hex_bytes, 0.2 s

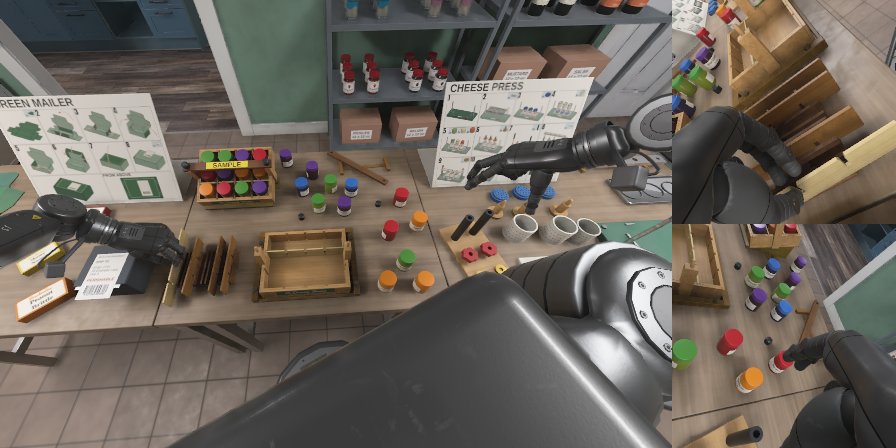R 328 387 328, 0 100 -1, -81 0 59, 96, tips 15 -12 123, 23 106 124, 6 106 125, -10 40 67, -21 39 60. L -421 585 280, 7 100 0, -99 7 -12, 10, tips 15 -35 124, 24 -59 126, 6 -59 125, -10 -41 66, -22 -39 59. Base. Head -27 56. Camera 1458, 0 83 56, 100 0 0

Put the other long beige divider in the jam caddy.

80080080080080080000080080080080080080080080080080080080080080080080280F877800800800E75800800800800800800800800800800800800800800800800800800800800
